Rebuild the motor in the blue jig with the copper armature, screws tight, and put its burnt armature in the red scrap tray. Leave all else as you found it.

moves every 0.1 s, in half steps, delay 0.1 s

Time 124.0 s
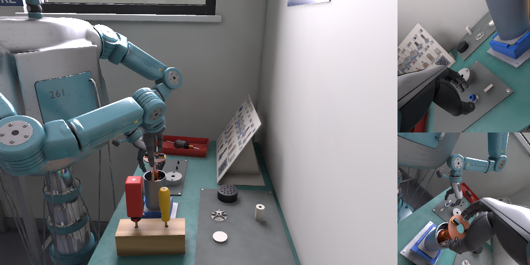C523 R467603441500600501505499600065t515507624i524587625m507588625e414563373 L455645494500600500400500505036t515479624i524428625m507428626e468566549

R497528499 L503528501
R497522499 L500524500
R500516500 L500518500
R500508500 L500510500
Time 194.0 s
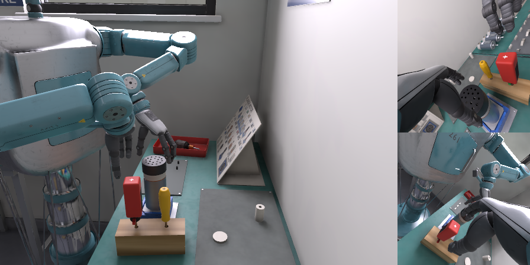C523 R456583396497600505495494600071t515504624i524590625m506589625e396548348 L468599441498599490410502543095t515507624i524395624m506399626e487529512

L563450534i500501500
L574462540i500502501
L571470539i500503501
L557476532i500504501e488478558
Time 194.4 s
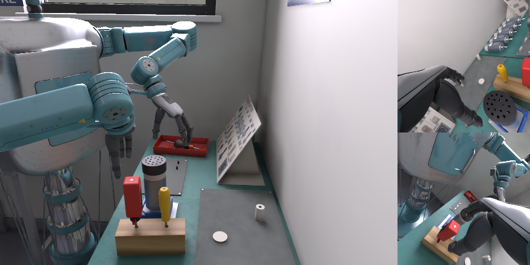C523 R456583396497600505495494600071t515504624i524590625m506589625e396548348 L482589449497599490410502543095t515507624i524395625m506399626e487521527

L540484522
L523490512i500502500
L509498505
hold
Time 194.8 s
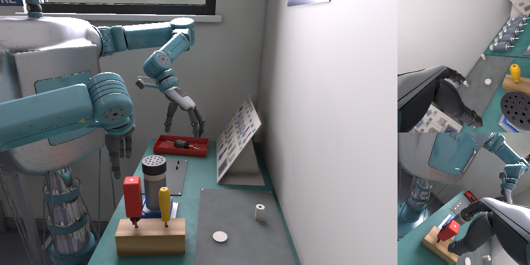C523 R456584396497600505495494600071t515504624i524590625m506589625e396548348 L489586453497599490410502543093t515507624i524400625m506399626e485517536

hold
hold
hold
hold
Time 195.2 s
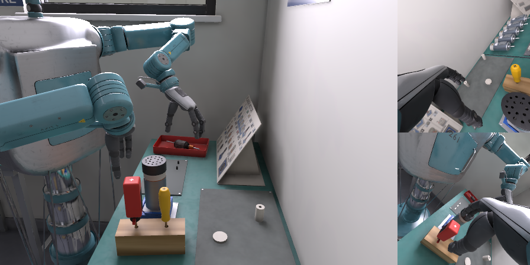C523 R456583396497600505495494600071t515504624i524590625m506589625e396548348 L489586453498600490410502543093t515507624i524400625m506399626e485517537

hold
hold
hold
hold
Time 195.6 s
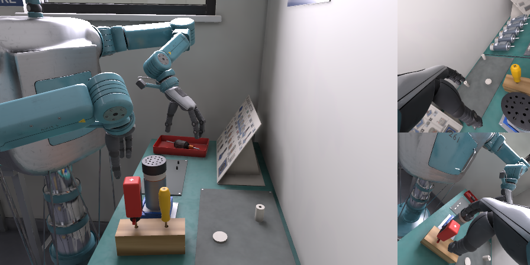C523 R456583396497600505495494600071t515504624i524590625m506589625e396548348 L489586453498600490410502543093t515507624i524400625m506399626e485517536

done
